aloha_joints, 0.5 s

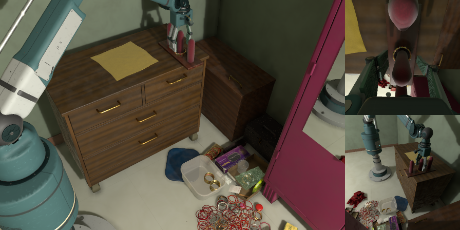R joints 21 58 122 0 90 -67, 1026 -390 849, 0 0 -100, 71 -71 0, 95. Torso joints 178. Camera -482 -645 1807, 69 14 -71, 20 -98 1
[0.374, 1.013, 2.123, 0.003, 1.569, -1.162, 0.58, 0.178]

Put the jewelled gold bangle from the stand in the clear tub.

[0.374, 1.045, 2.152, 0.003, 1.572, -1.162, 0.58, 0.178]
